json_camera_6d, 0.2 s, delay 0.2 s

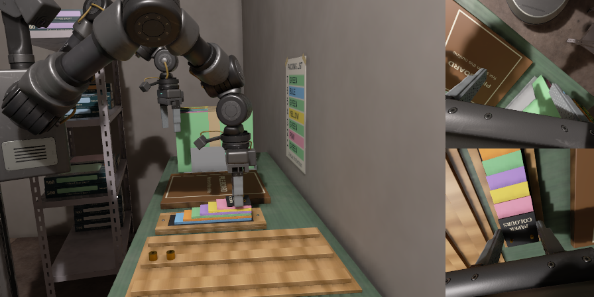R 36 114 857, 4 98 20, -4 -20 98, 57. L -170 -73 1181, 4 98 20, -45 -16 88, 110. Base. Camera 349, -4 -98 -20
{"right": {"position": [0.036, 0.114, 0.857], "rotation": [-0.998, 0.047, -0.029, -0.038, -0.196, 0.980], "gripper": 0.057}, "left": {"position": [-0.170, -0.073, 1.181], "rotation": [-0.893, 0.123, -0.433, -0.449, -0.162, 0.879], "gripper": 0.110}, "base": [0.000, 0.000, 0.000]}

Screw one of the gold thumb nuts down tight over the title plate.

{"right": {"position": [0.036, 0.113, 0.857], "rotation": [-0.998, 0.048, -0.029, -0.038, -0.197, 0.980], "gripper": 0.068}, "left": {"position": [-0.170, -0.073, 1.181], "rotation": [-0.893, 0.123, -0.433, -0.449, -0.161, 0.879], "gripper": 0.110}, "base": [0.000, 0.000, 0.000]}
